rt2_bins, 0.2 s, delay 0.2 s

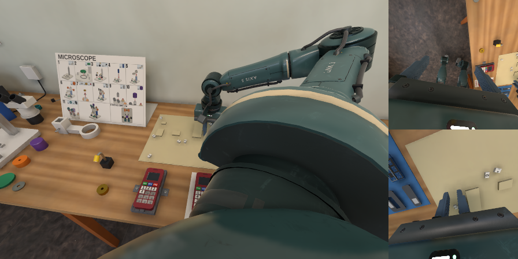R 275 -484 839, 0 1 -100, 93 37 0, 19. L 471 96 1119, 0 0 -100, 0 -100 0, 110. Base. Head -57 43. Camera 74 -69 1285, 40 -61 -68, -84 -55 0

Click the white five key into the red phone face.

0 123 102 123 128 128 126 211 128 128 128 128 128 128 0 128 128 128 128 128
